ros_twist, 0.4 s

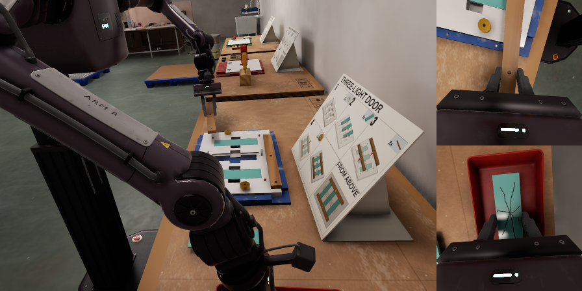R 503 -515 29, 35 -2 -94, -6 -100 0, 49. L 336 299 78, 4 -30 -95, -99 -12 0, 30. Base. Camera 465 -772 489, -9 88 -46, 99 5 -9

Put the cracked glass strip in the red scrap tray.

right_twist: {linear: {x: 0.000, y: 0.000, z: -0.039}, angular: {x: 0.00, y: 0.01, z: 0.00}}
right_gripper: {position: 0.061}
left_twist: {linear: {x: 0.000, y: 0.000, z: 0.000}, angular: {x: 0.00, y: 0.00, z: 0.00}}
left_gripper: {position: 0.016}
cmd_vel: {linear: {x: 0.000, y: 0.000}, angular: {z: 0.000}}
